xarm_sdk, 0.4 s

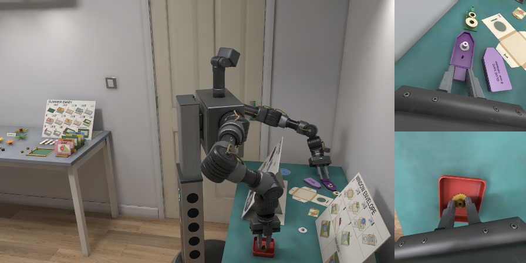R 105 -558 25, 0 0 -100, 100 -4 0, 23. L 628 -80 17, -3 -71 -71, -100 4 0, 27. Base. Camera -317 -1623 942, 14 93 -35, 99 -16 -3
right.set_servo_cartesian([105.4, -557.9, 24.6, -179.8, 0.1, 87.4])
right.set_gripper_position(178)
left.set_servo_cartesian([628.1, -80.2, 17.3, -179.9, -45.2, -92.5])
left.set_gripper_position(208)
base.move(0.0, 0.0, 0.0)

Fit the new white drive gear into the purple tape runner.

right.set_servo_cartesian([119.8, -552.0, 62.1, -179.8, 0.1, 87.4])
right.set_gripper_position(232)
left.set_servo_cartesian([628.2, -80.1, 17.2, -179.9, -45.1, -92.5])
left.set_gripper_position(1)
